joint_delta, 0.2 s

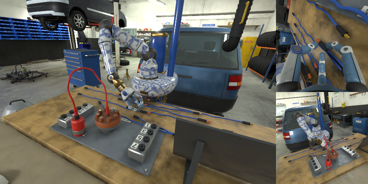R joints 58 56 33 132 35 31 25, 342 60 42, 2 78 -62, -1 -62 -78, 28, tips 0 -22 147, 19 11 147, -19 11 146. Torso joints 585. Base. Camera 965 318 432, -84 -37 -39, -42 91 3

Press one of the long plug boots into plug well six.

R483509516507513474501500t500500500i500501500m500500500 B500500500
